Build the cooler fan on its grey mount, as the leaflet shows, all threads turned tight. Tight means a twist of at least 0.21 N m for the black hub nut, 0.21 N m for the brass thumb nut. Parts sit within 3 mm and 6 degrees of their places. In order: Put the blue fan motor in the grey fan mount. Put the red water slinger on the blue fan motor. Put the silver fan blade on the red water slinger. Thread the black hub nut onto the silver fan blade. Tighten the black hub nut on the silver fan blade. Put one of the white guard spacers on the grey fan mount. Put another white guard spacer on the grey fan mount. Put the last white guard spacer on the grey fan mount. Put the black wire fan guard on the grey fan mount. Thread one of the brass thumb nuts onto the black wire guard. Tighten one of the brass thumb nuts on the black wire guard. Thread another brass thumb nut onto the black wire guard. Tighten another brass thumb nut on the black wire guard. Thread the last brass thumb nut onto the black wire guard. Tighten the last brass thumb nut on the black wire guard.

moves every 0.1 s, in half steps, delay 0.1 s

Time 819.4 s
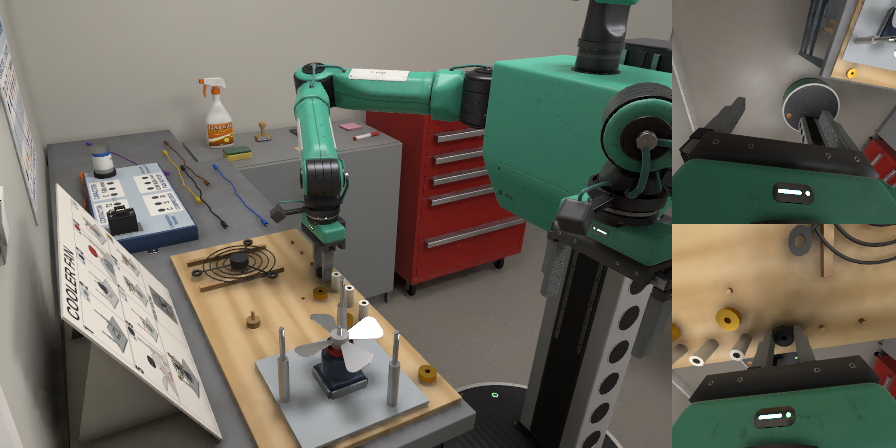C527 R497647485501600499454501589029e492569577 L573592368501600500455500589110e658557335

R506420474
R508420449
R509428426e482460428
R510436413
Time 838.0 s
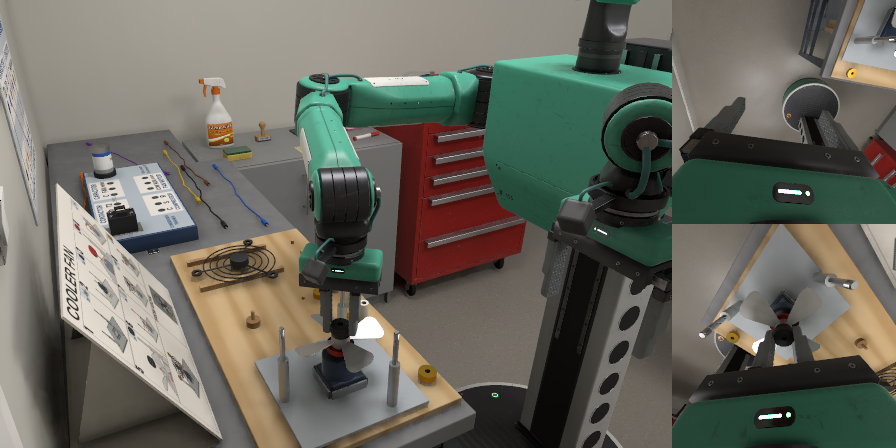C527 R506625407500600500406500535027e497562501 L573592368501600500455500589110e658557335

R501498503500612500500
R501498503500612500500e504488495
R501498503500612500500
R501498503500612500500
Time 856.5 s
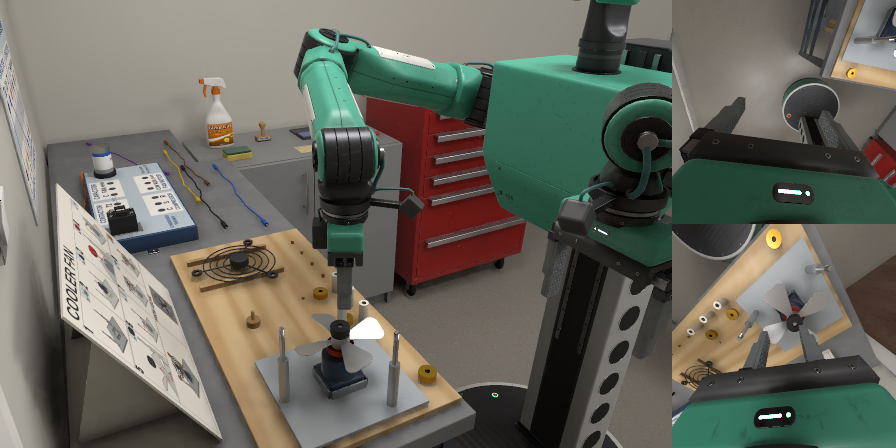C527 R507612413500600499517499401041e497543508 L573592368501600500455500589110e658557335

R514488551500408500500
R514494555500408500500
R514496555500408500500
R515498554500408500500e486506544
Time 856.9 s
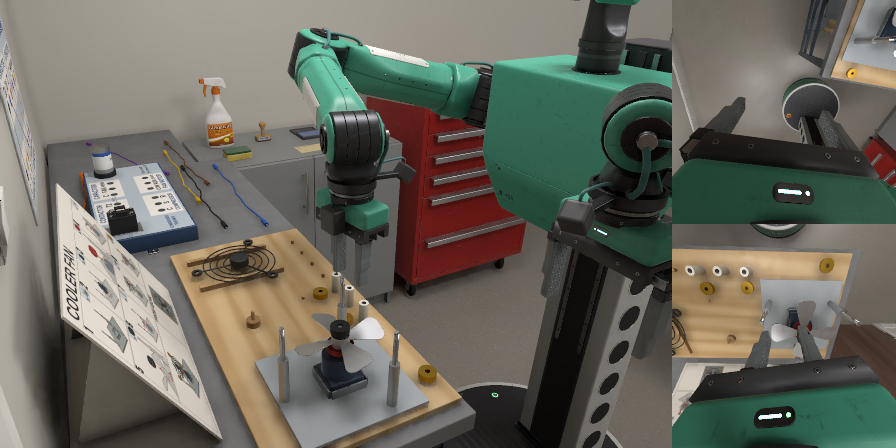C527 R510610425501600499580499440041e493545518 L573592368501600500455500589110e658557335

R515500554500408500500
R515500554502408501497
R513500548502408501500
R512504544500408500500
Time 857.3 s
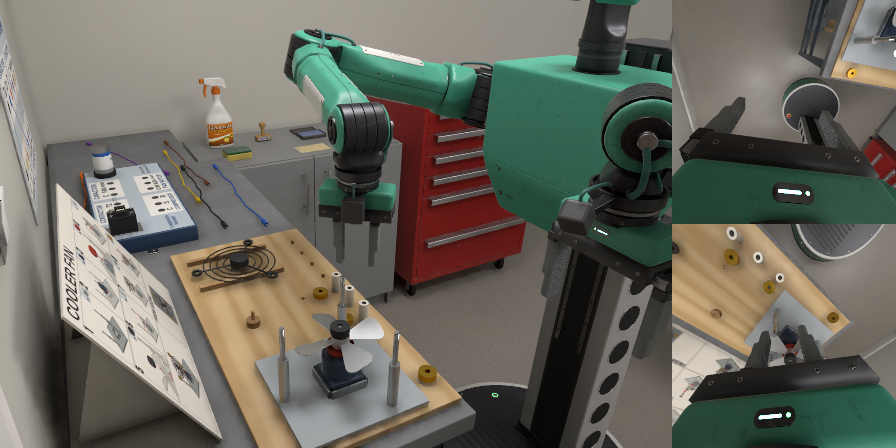C527 R513611436500600500600500503038e491547527 L573592368501600500455500589110e658557335

R510512539500408500500
R509520536500408500500
R509528530500408500500e492526519
R507536525500408500497e493524517
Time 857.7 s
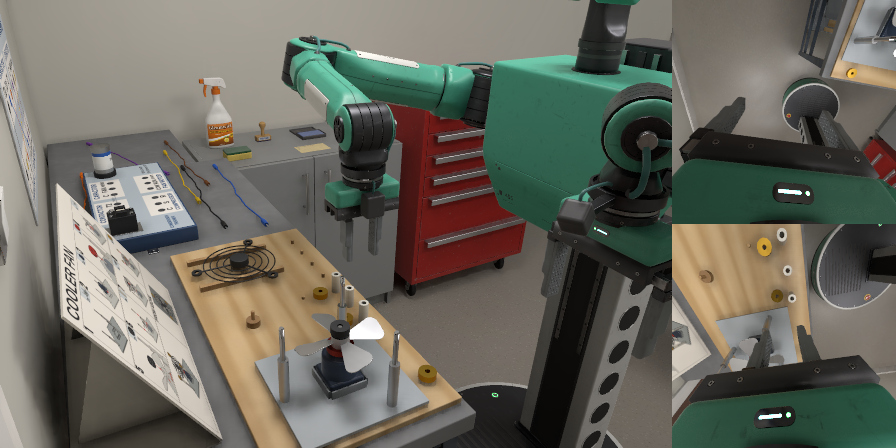C527 R515615443501600499576500565038e489552533 L573592368501600500455500589110e658557335

R506544522500408500500
R505550519500408500500
R505556519500408500500
R504558517499408502500
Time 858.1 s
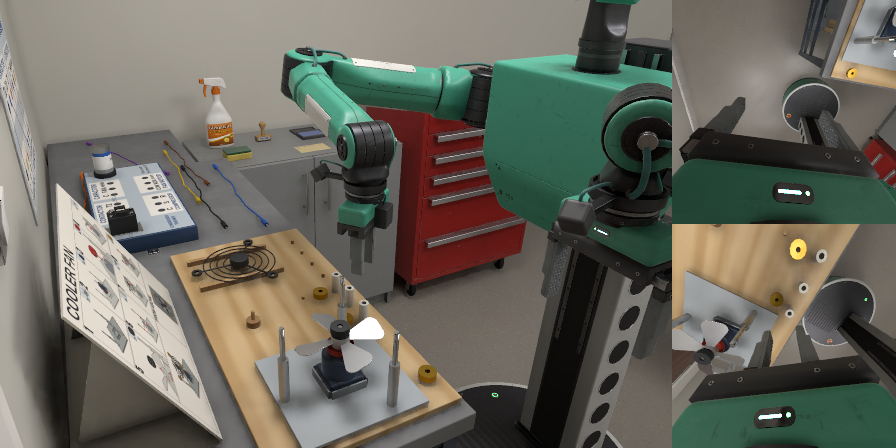C527 R516624446501600500526500597035e487559535 L573592368501600500455500589110e658557335

R503552514499414502500
R503542510500420500500e498520504
R504528506500438500500
R503514503500458500500
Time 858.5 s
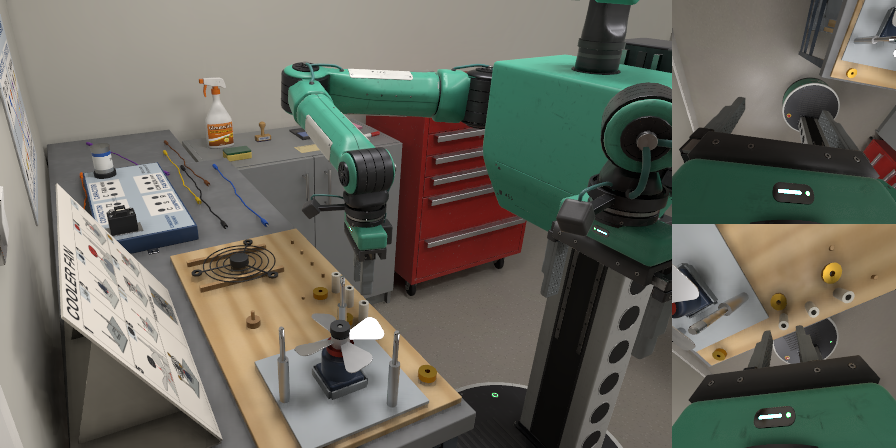C527 R516635448501600500462501593035e487564536 L573592368501600501455500589110e658558335

R501502503500480500500
hold
hold
hold
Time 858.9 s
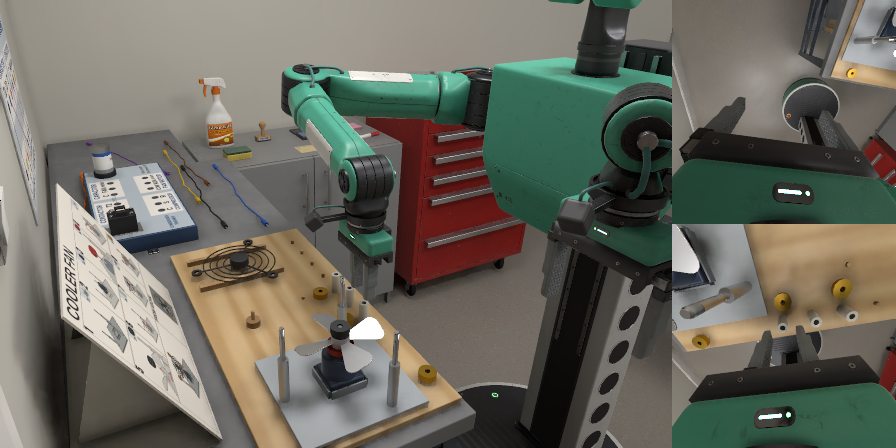C527 R516636448501600500454501589035e487564536 L573592368501600500455500589110e658558335

R502512501499498502500
R504526502
R504536502
R502538501
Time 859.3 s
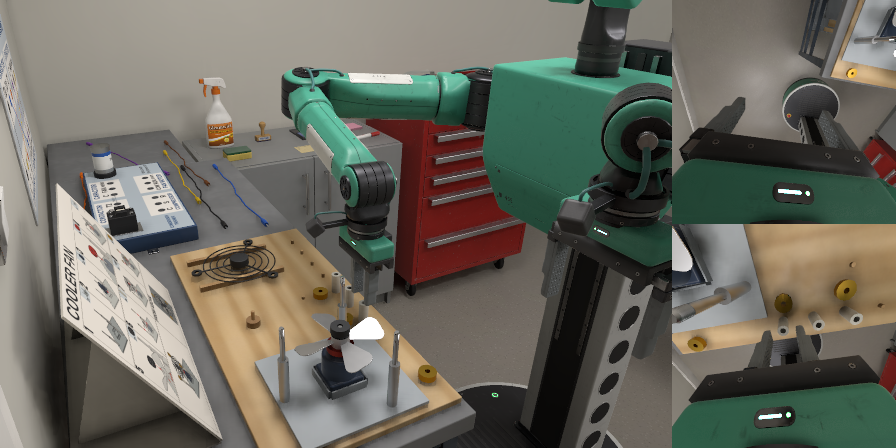C527 R517642448500600500453500588035e487567535 L573592368501600500455500589110e658558335

R501534503
R501526503
R501516503
hold
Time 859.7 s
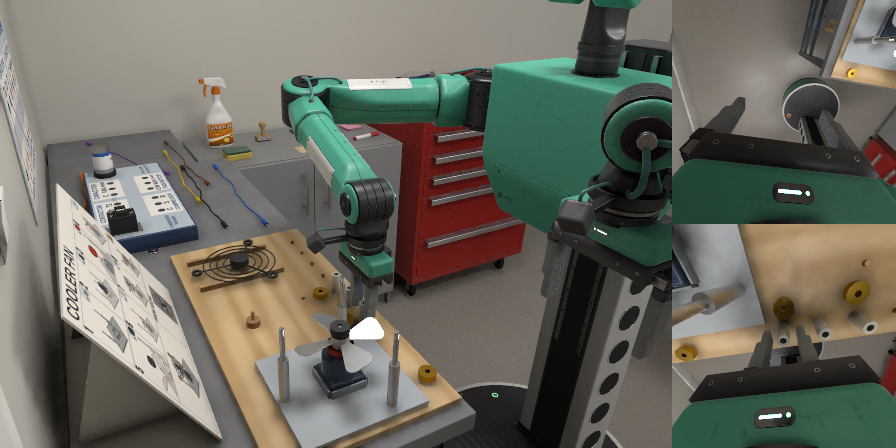C527 R517647448500600500453500588035e487571535 L573592368501600500455500589110e658558335

hold
R501498503500500500465
hold
hold
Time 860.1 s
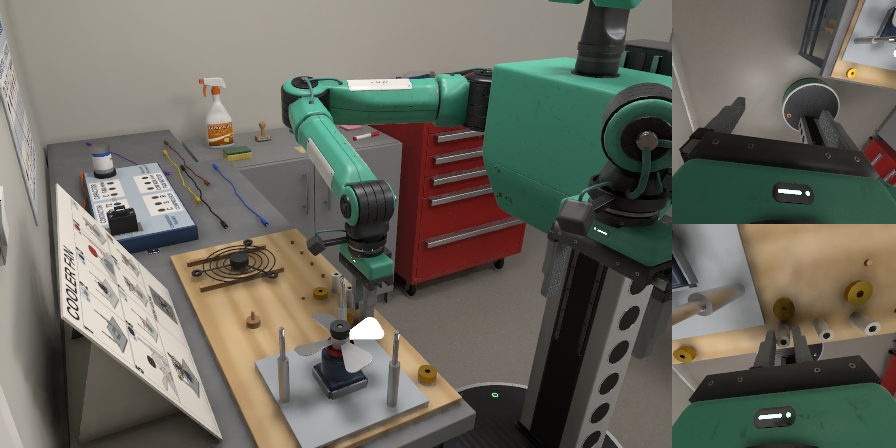C527 R517647448500600500453500588017e487571535 L573592368501600500455500589110e658558335

hold
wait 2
R501480503
R499458502
R498428499
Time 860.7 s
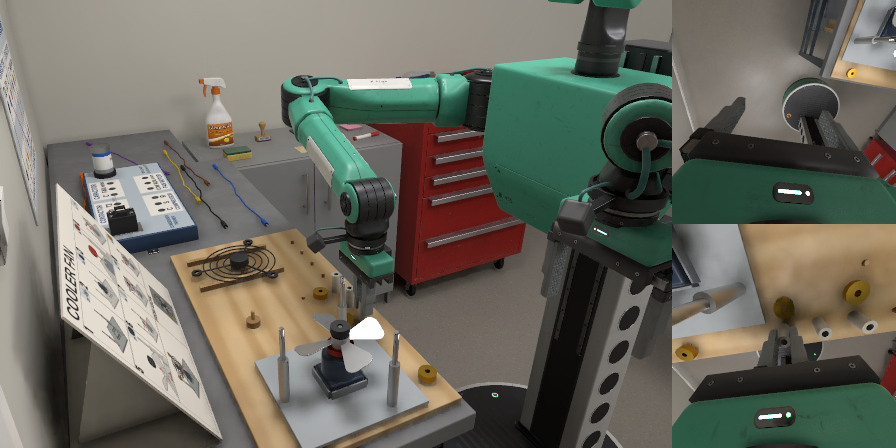C527 R517643448500600500453500589017e487568535 L573592368501600500455500589110e658558335

R497408497
R494394489
R487394479e506444490
R480396470e509442482
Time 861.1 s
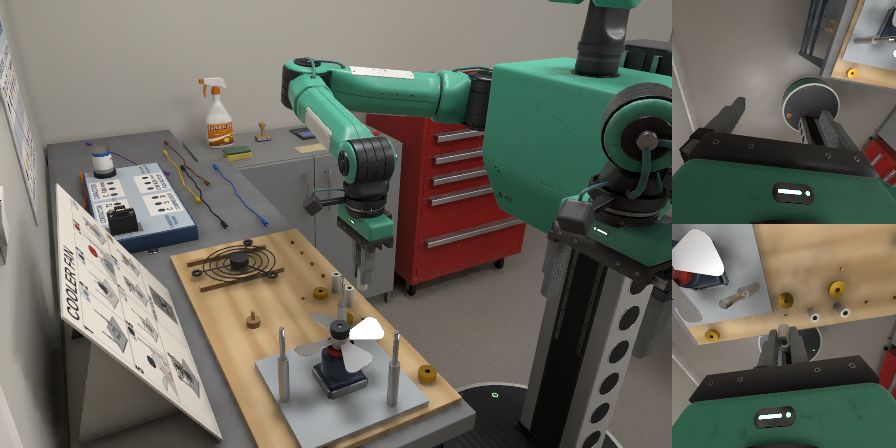C527 R514619444500600500453500588017e488558535 L573592368501600500455500589110e658558335

R475404460
R465422443
R453444425
R446468415
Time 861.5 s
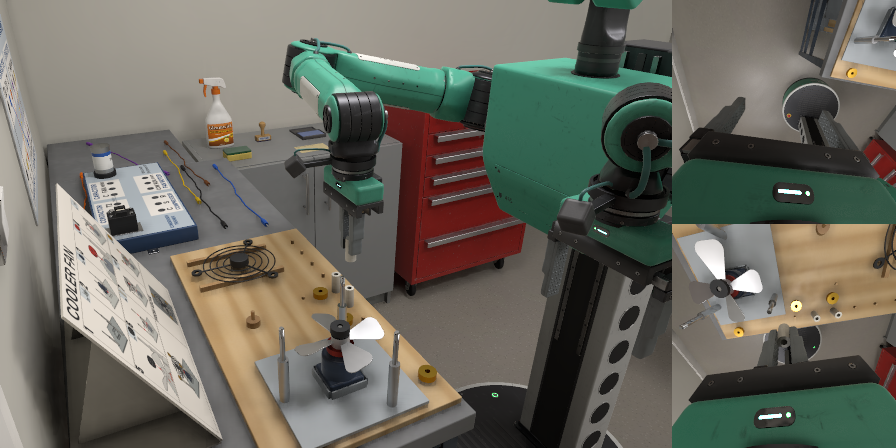C527 R506605430500600500453500588017e490550525 L573592368501600500455500589110e658558335

R444482410497500501500
R443490408
R443490408
R444490410
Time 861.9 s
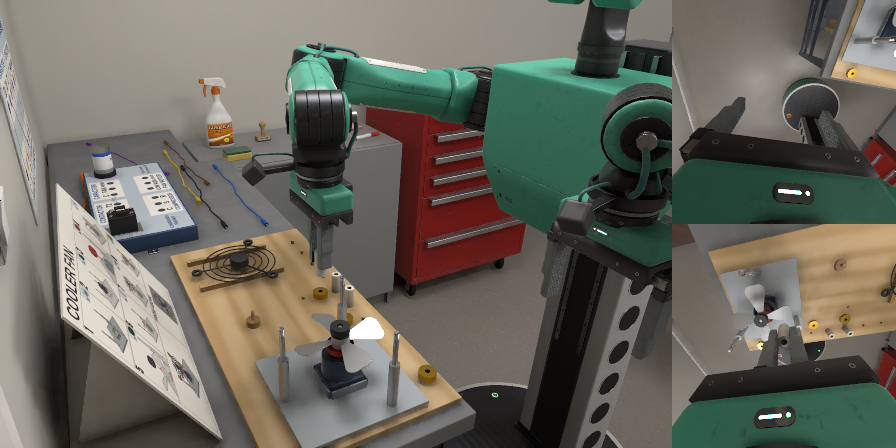C527 R494602410501600500453501588017e496551507 L573592368501600500455500589110e658558335

R445494413
R455510430
R469526453499500502500
R484530481
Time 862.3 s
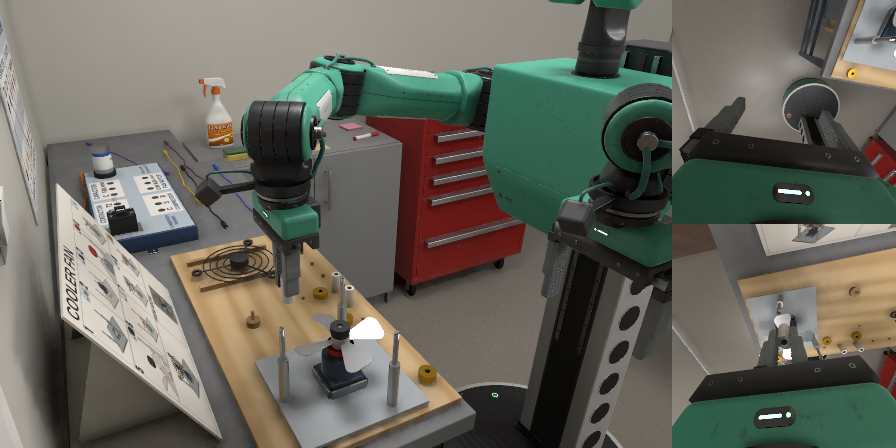C527 R486604397501600499453501588017e504554490 L573592368501600500455500589110e658558335

R494524498
R498516504
R501512503
R501508503
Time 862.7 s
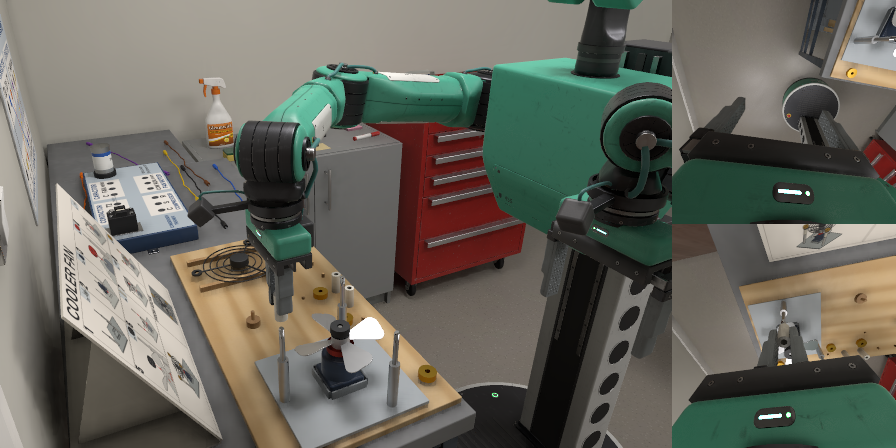C527 R485609396500600499453501588017e504556489 L573592368501600500455500589110e658558335

hold
hold
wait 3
R501500503
R501504503
